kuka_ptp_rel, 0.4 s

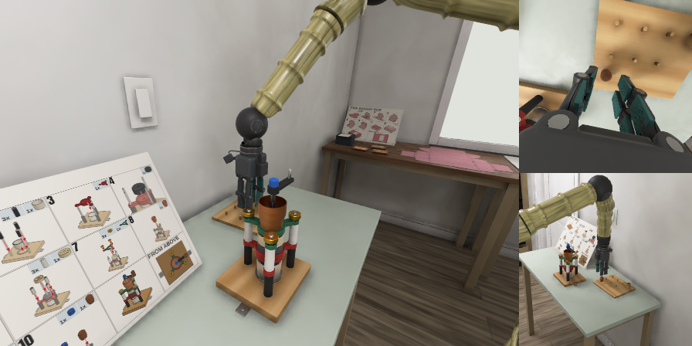R joints 116 32 17 88 -50 -39 57, 794 -395 92, 0 0 -100, -59 -81 0, 37. Torso joints 752. Base. Camera 769 244 423, 0 -94 -35, -100 -1 3

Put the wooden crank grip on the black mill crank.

PTP_REL {A1 -3.12, A2 0.02, A3 0.83, A4 -1.67, A5 -0.94, A6 1.21, A7 0.20}
